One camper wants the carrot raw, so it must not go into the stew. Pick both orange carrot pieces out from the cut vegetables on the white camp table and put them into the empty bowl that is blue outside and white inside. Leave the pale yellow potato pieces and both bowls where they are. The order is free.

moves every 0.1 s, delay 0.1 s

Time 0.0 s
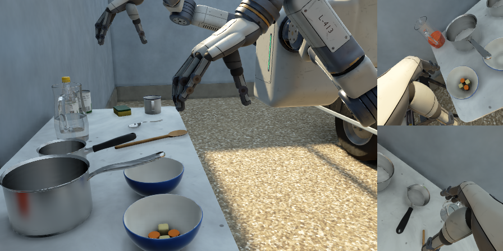C517 R454508471499600500401499485096t515488623i521606624m504606625r487607622l472604602e495487536 L511532380500600501599500514096t515512623i521394624m504394625r487393622l472396602e581532382

hold
Lm500502500
Li498500500m500519499r500511501l500502501
Li496500500m500544485r500542494l502524507
Li495500500m501556462r502564467l506554496
Li496500500m502543456r503553448l507562468
Lm502520467r502526452l504540454
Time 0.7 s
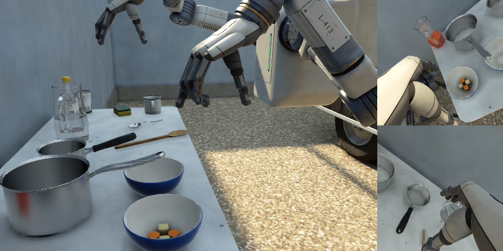C517 R454508471499600500401499485096t515488623i521606624m504606625r487607622l472604602e495487536 L511532380500600501599500514074t515512623i516395624m505451593r489456593l477448599e581532382

Lm501505486l502514464
Lm501502493r500500492
Lt500499501i500502501m500500495r500499497l501499493
L497506499500503500500t500488501i500517501
L492515498500508500500i500516501
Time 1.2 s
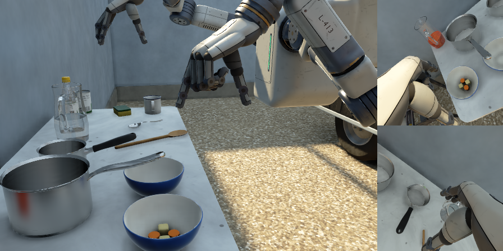C517 R454508471499600500401499485096t515488623i521606624m504606625r487607622l472604602e495487536 L510533380500600501599500512068t515511623i515399625m506457575r490460566l479461560e581532383

L490519498499513501500t500486501i500513500l500500499
L491517498499517501500i500511500
L492515499499519501500t500495498i500513500
L492514498499519501500t500491499i500513500
L493515498499519501500t500489500i500510500
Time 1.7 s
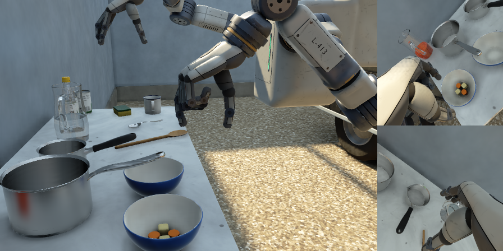C517 R454508471499600500401499485096t515488623i521606624m504606625r487607622l472604602e495487536 L505543379499600500598501481039t515494624i515423625m506456574r490459566l478461559e580534384

L493514498498519502500t500488500i500505500
L492514498498520502500t500489500
L492514498499520501500t500497500i500505499
L493514498499519501500t501485498i502519496m500500498r500500498l501500498
L493514498499519501500t500499500i500502500m500500501r500501500l501500500
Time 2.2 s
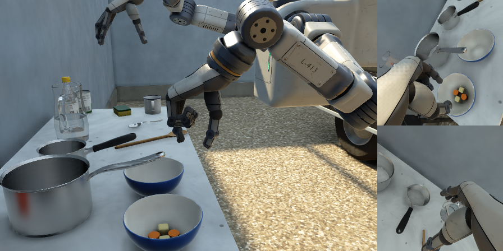C517 R454508471499600500401499485096t515488623i521606624m504606625r487607622l472604602e495487536 L501550378496600498585503447020t515480624i516433624m506457574r490459566l478461559e577533383

L492514499499519501500t501485497i501511497m500500499r500500499l501500499
L492514498499519502500t499504501i498489502m500500501r500500501l500500501
L493514498499520502500
L493514498498519501500
L493515498498519501500
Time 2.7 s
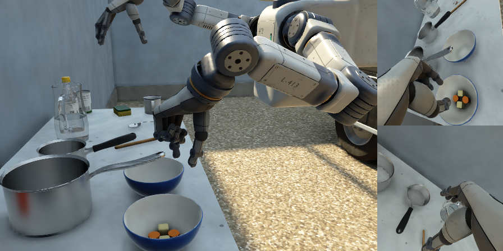C517 R454508471499600500401499485096t515488623i521606624m504606625r487607622l472604602e495487536 L497558377493600498560503420020t515478624i515429625m506457574r490460566l479461559e569530382

L494515498499519501500t500501500
L495515499499519501500
L495516499499520501500
L496518499499520501500
L496519499499519501500
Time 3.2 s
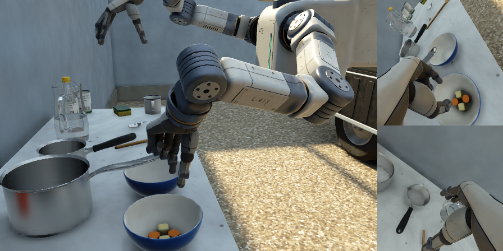C517 R454508471499600500401499485096t515488623i521606624m504606625r487607622l472604602e495487536 L494568376490600500527502404021t515478624i515428625m506457574r490460566l478461559e556531384

L497523499499514501500
L498527499499508501500
L499522500
L500510500500501500500
hold
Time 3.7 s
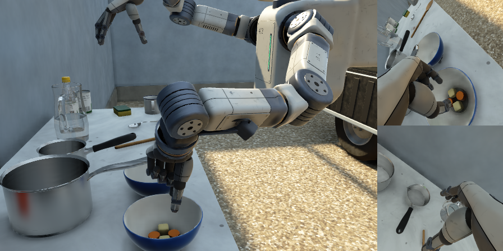C517 R454508471499600500401499485096t515488623i521606624m504606625r487607622l472604602e495487536 L493578376489599500513502401021t515478624i515428625m506457574r490460566l478461559e551532387

hold
L499515500499500500500
L498531500
L498536500499499500500
L499533500t500495500i500505500
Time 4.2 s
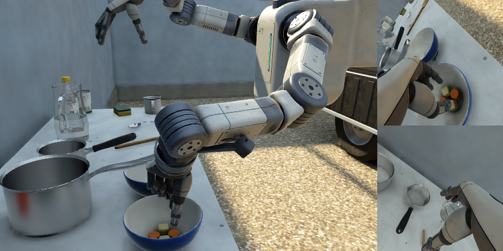C517 R454509471499600500401499485096t515488623i521606624m504606625r487607622l472604602e495487536 L493589376489599499513500401021t515478624i515428625m506457574r490460566l478461559e550535389

L500525500
L500515500t500495500i500505500
L500507500t500496500i500505500
Lt500496500i500505500
Lt500496500i500505500
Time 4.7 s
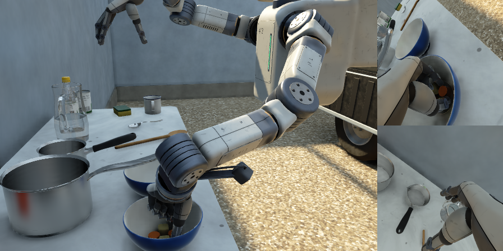C517 R454508471499600500401499485096t515488623i521606624m504606625r487607622l472604602e495487536 L493597376489599498514500401011t515472624i515435626m506457574r490460566l478461559e548537391

Lt500496500i500506500
Lt500497499i500504499
Lt501493498i501508497m500500498r500500498l500500498
L500499500t501489497i502511496m500500497r500500497l501500497
L501492500
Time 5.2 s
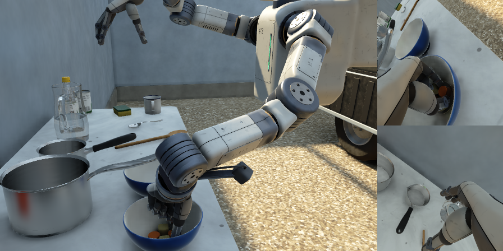C517 R454509471499600500401499485096t515488623i521606624m504606625r487607622l472604602e495487536 L493596376489599498514500401009t515471624i515438625m506456573r490460564l478461558e548537390

L502482500t501488497i502511497m500500497r500500497l501499497
L502468500m500500497r500500497
L501456500499498500500m500500497l500500498
L501448501499492500500m500500497r500500497l500500498
L501447504499487501500
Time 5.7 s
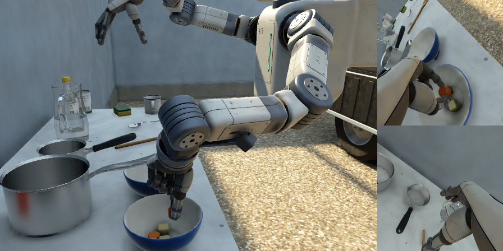C517 R454509471499600500401499485096t515488623i521606624m504606625r487607622l472604602e495487536 L493577376489599497519499402009t515471624i516438625m506456568r490460560l479460554e554533386

L498451514499484501500m500500497r500499497l500499498
L495457526499482502500
L492467538499481502500m500500497r500499498l500499498
L490479546499481502500e513504499
L488488551499481502500
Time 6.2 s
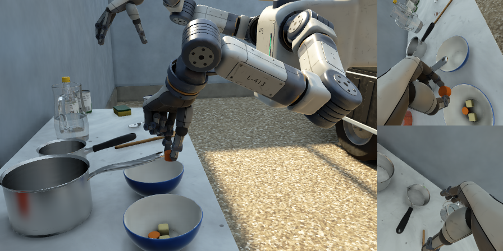C517 R454509471499600500401499485096t515488623i521606624m504606625r487607622l472604602e495487536 L490556391488599490550497413009t515471624i516438625m506456564r490459557l478459552e564533383

L488494553500481502500m500499498r500499499l500499499
L488500553500481503500
L487505553499480503500
L487511551499480503500r499498499
L488518548500481503500
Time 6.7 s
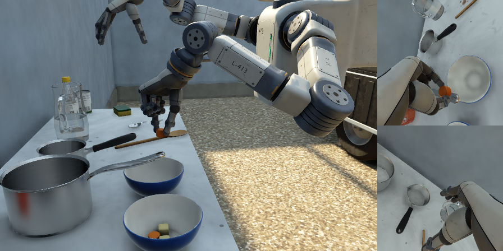C517 R454508471499600500401499485096t515488623i521606624m504606625r487607622l472604602e495487536 L483557420489598483577498437009t515471624i516438625m506455562r490458556l478458551e559539388

L491530541500483502500
L493538530500486502500e496528524
L495538517500491502500
L498533506
L500519500
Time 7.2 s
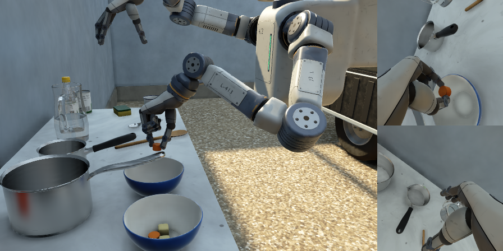C517 R454508471499600500401499485096t515488623i521606624m504606625r487607622l472604602e495487536 L480575434490598481589500454009t515471624i516438625m506455562r490457555l478458551e558551397

hold
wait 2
L500500500
hold
L500505499
L500515496
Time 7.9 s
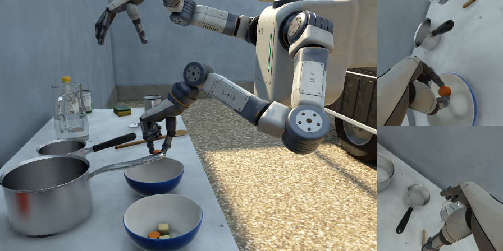C517 R454509471499600500401499485096t515488623i521606624m504606625r487607622l472604602e495487536 L480577434490598481589500454009t515471624i516438625m506455562r490457555l478458551e559552398

L501526492
L502534490500499500500
L501533492
L501524495
L500515498
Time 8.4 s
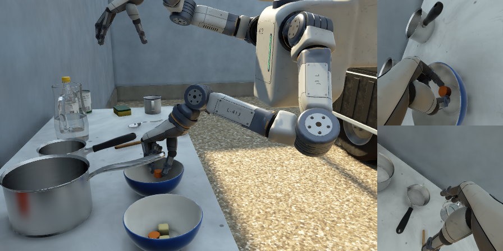C517 R454508471499600500401499485096t515488623i521606624m504606625r487607622l472604602e495487536 L481592430490598480589500455009t515471624i516438625m506455562r490457555l478458551e566554398

L500511499
L500508500t501494499i500505499
L500504500t500499500i500501500
Lt500502500i500498500
Lt500504500i500496500
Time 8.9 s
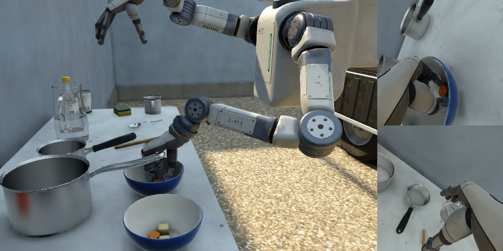C517 R454508471499600500401499485096t515488623i521606624m504606625r487607622l472604602e495487536 L481596429490598480589500455010t515471625i515437626m506455562r490457555l478458551e567554399

Lt500504500
hold
L500500500t500501500i500498500m500501505r500502504l501502503
L500495501m500501506l501503505
L500485502m500499507r500502507l501502506
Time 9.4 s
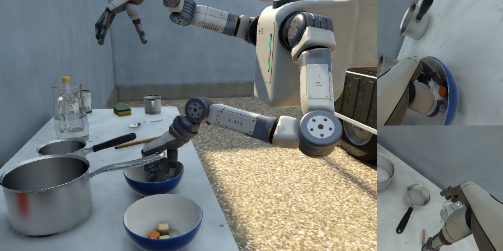C517 R454508471499600500401499485096t515488623i521606624m504606625r487607622l472604602e495487536 L481596430490598480589500455016t515475625i515432626m506456565r490458557l478459552e566554399

L499472505t500503500i500496500m500500502
L499459511500502500500m500502504r500500502l500500504
L499451512499506500500m500502504r500500502l501501502
L500448508499511500500m500500505r500500502l500500502
L501451497499515499500
